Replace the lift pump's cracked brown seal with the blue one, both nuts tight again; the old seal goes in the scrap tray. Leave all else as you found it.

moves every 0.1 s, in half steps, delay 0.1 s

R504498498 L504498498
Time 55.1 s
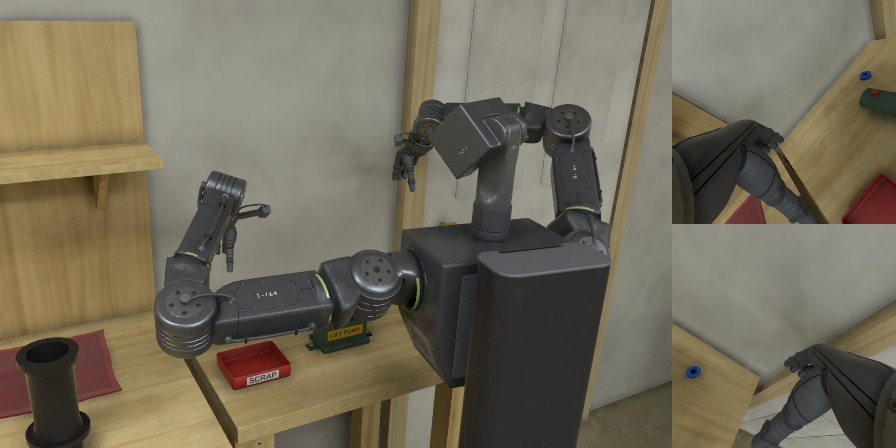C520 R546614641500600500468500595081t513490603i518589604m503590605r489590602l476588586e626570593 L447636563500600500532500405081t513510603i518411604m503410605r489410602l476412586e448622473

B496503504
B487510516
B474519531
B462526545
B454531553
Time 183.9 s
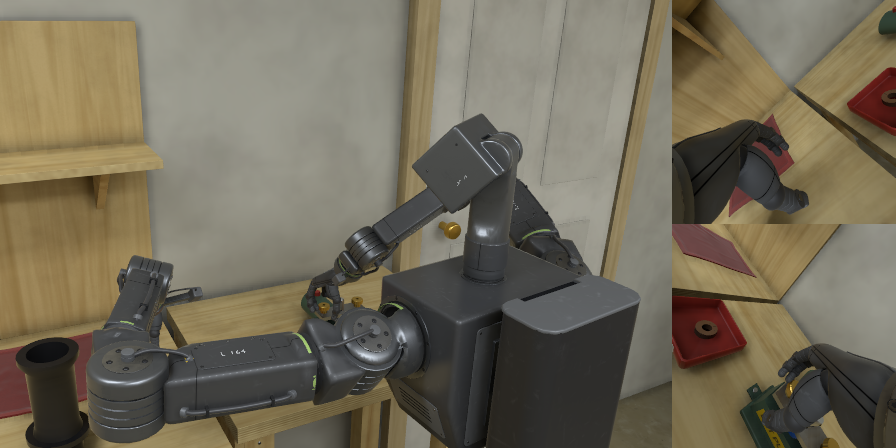C520 R500668568500600501423499564045t513511604i520567605m506570605r492533555l482533550e583591576 L421657510500600501547500412054t513494605i520427606m505427606r492466556l482467550e444615415

R544500549m498493500
R543500547m497487499
R532500540m497485499
R492500523i497488501m498493499
R450498504i499489500m499501500
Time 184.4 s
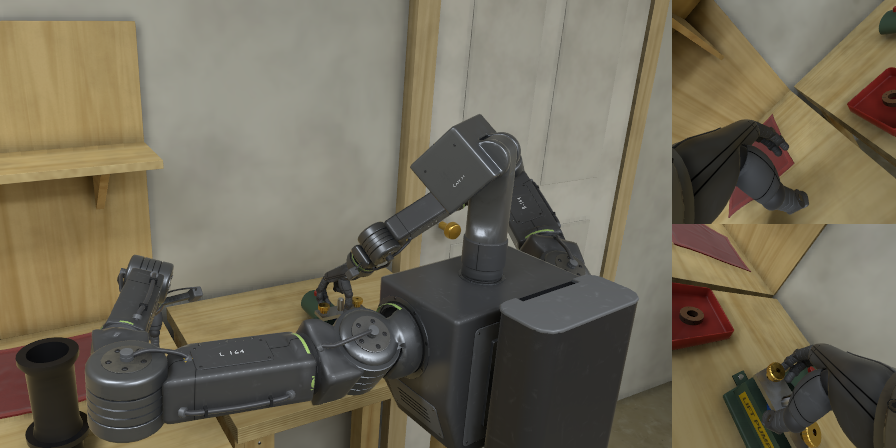C520 R506668577499600500423500564047t513511604i520574605m506566605r492533555l482533550e592590577 L421657511500600500547500412054t513494605i520427606m505427606r492466556l482467550e444615415

R431500473i500497500
R443500447i500501500m501503501
R484500439
R524498451
R544498484e526488502
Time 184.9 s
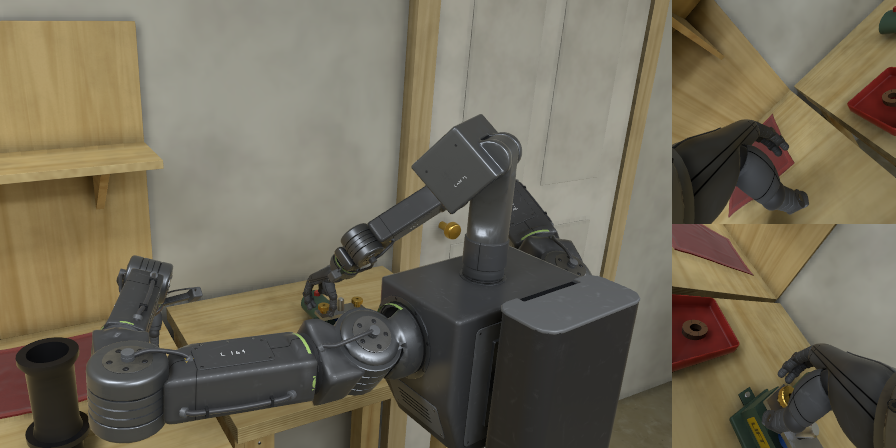C520 R497668572500600500423500564044t513511604i519567605m505567605r492533555l482533550e582591575 L421657510500600500547500412054t513494605i520427606m505427606r492466556l482467550e444615415

R542498516
R540500538m499497499
R542502550m497493499
R543502547m496487498
R533500541i498494500m496485498
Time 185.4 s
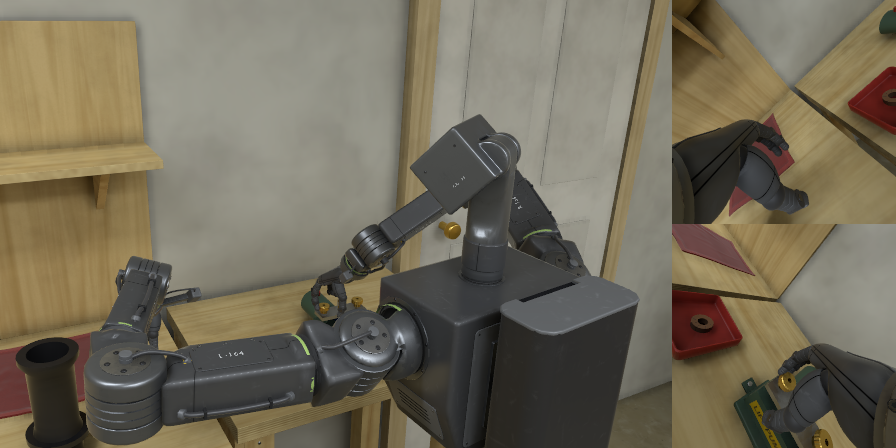C520 R503668572499600500422499563052t513511604i522573605m508578606r492533555l482533550e588590576 L420657510501600501547500412054t513494605i520427606m505427606r492466556l482467550e444615415

R492498524i497488500m498493499
R450498504i499489500m500501501
R431500471i500497500m501503501
R442502445i500501500
R485500438
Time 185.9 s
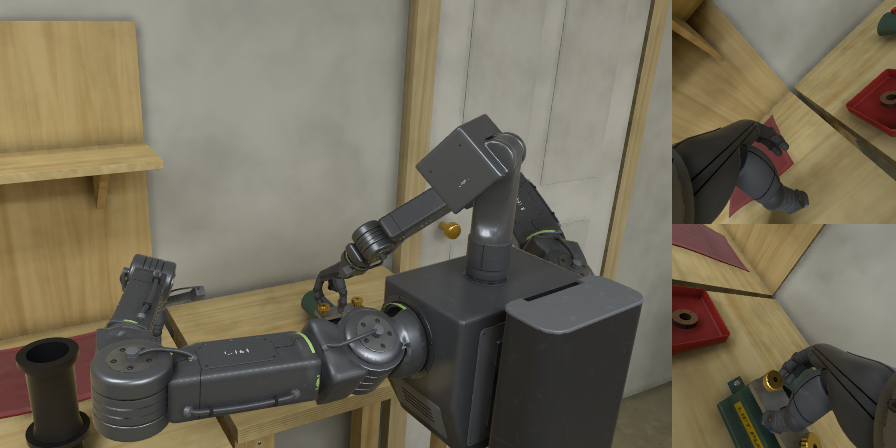C520 R501668577500600500423500564042t513511604i519565605m505566605r492533555l482533550e586591576 L421657510500600501547500412054t513494605i520427606m505427606r492466556l482467550e444615415

R524498451i500502500m500501500
R544498484
R542498516e535494506
R540500538
R542500550m497493499
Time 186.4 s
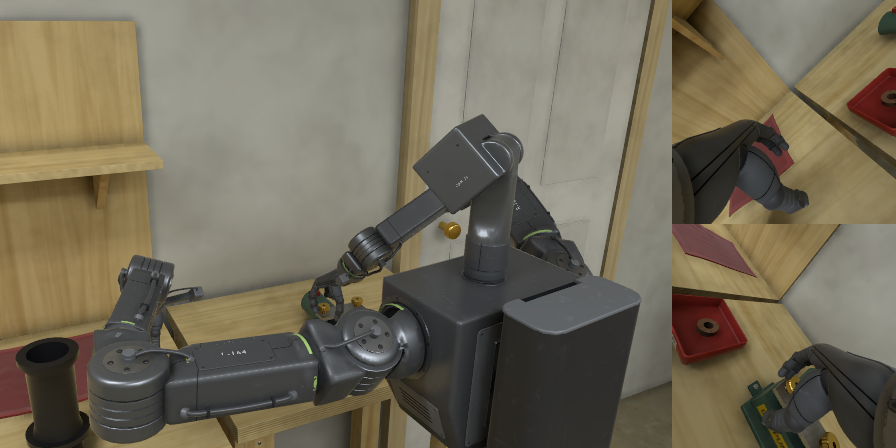C520 R501668569499600500422499563047t513511604i520567605m508574606r492533555l482533550e584590576 L421657510500600501547500412054t513494605i520427606m505427606r492466556l482467550e444615415

R544500549m496487499
R533500541m497485498
R492500524i497488500
R450498504i499489500m500501500
R431500471i500497500
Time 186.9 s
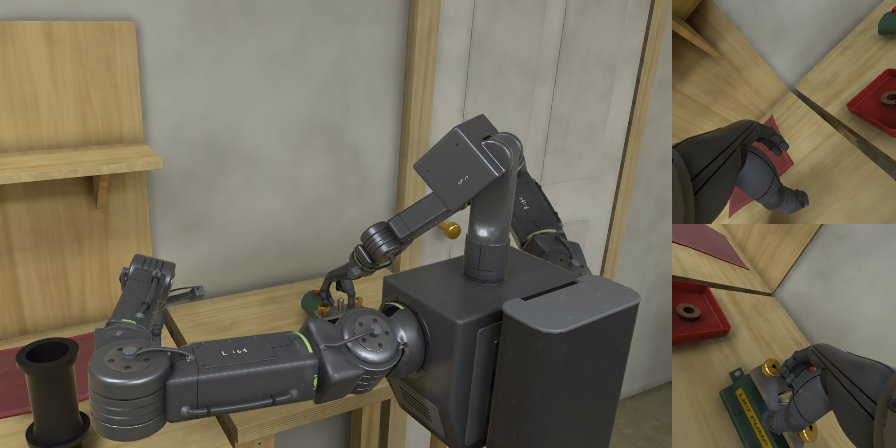C520 R507668578499600500423499564043t513511604i520569605m505564604r492533555l482533550e592590577 L422656511500600500547500412054t513494605i520427606m505427606r492466556l482467550e444615415

R443500447i500501500
R485500438m500502501
R524498451i500502500e500488496
R544498484
R542498516
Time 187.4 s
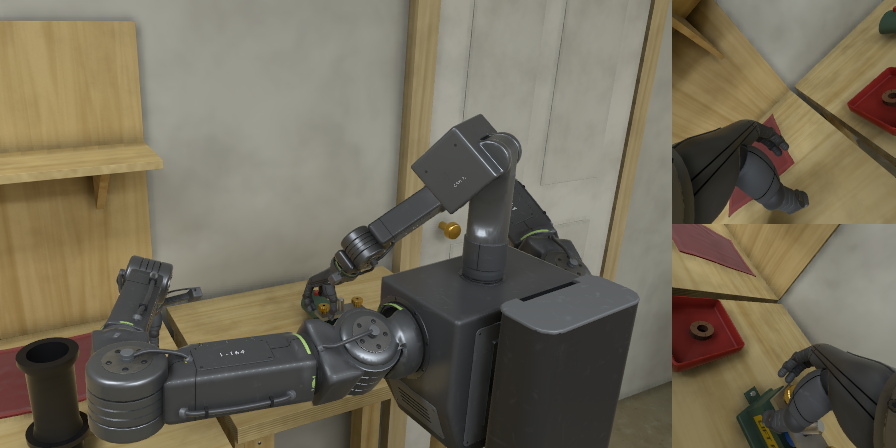C520 R497669570500600500423500564044t513511604i520567605m505568605r492533555l482533550e582590575 L421657510500600500547500412054t513494605i520427606m505427606r492466556l482467550e444615415

R540500538m499496499
R544502549m497492499
R543500547m496486498
R532500540m497485498
R492498524i497488500m499493499
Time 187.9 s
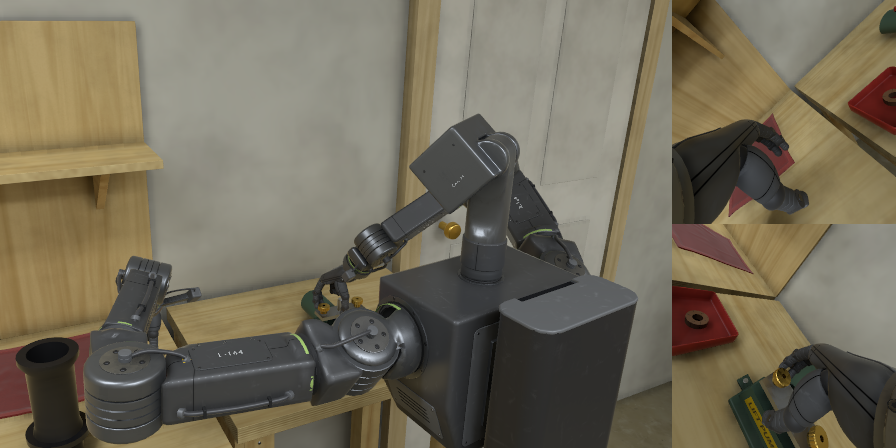C520 R505669575499600500422499563051t513511604i522578605m505570605r492533555l482533550e590590577 L420657510501600500547500412054t513494605i520427606m505427606r492466556l482467550e444615415

R453498509i498489500m500501501
R444500500i500497500m501504501
Ri500501500
hold
R503498501
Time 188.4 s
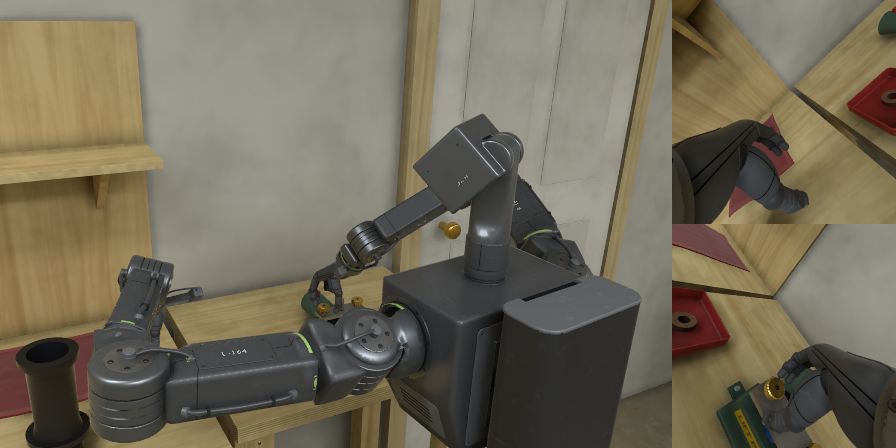C520 R499669578500600500423500564043t513511604i519566605m505567605r492533555l482533550e585591576 L421657510500600501547500412054t513494605i520427606m505427606r492466556l482467550e444615415

hold
R502498499
R493498483
R482498457
R489500440e468492487
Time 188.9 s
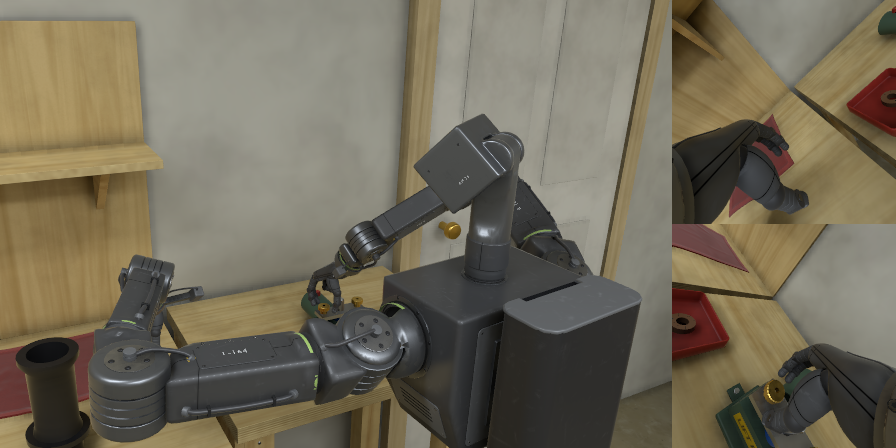C520 R499669577500600500423500564044t513511604i519567605m505568605r492533555l482533550e584591576 L421657510500600501547500412054t513494605i520427606m505427606r492466556l482467550e444615415

R514500441
R534500466
R542498503
R541498530
R544500545
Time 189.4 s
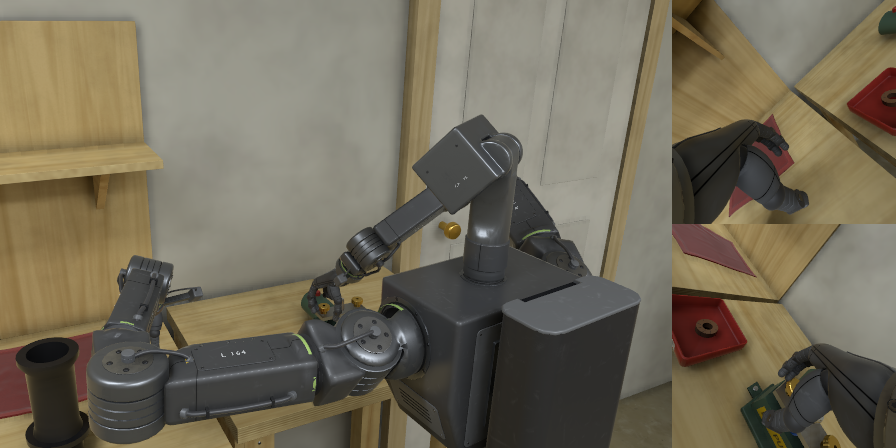C520 R500668569499600500423499563046t513511604i519567605m507572606r492533555l482533550e583589575 L421657510500600501547500412054t513494605i520427606m505427606r492466556l482467550e444615415

R544500549m497491499
R539500545m496486499
R512500532i497490500m498488498e512518510
R469498514i498488501m499497500e471526506
R437500488m500502500e440522498
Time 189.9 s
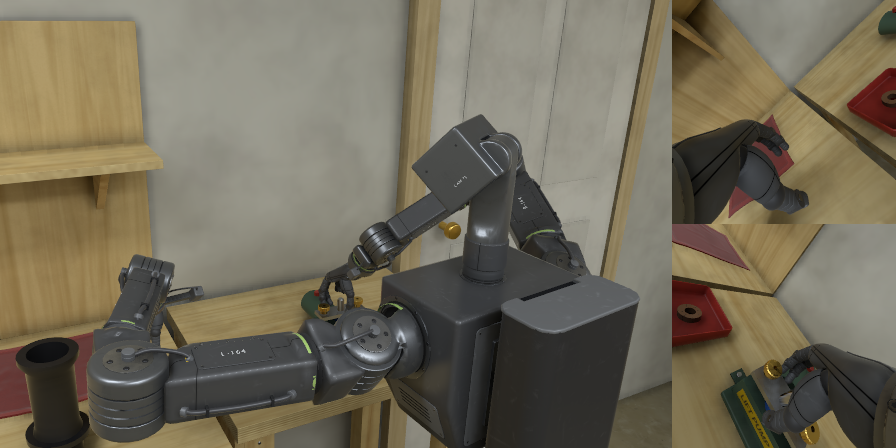C520 R507669577499600500423500564044t513511604i520570605m505565605r492533555l482533550e592590577 L421656511500600500547500412054t513494605i520427606m505427606r492466556l482467550e444615415

R432502457i501500500
R462502441
R508498442
R537498467i500501500
R544498502
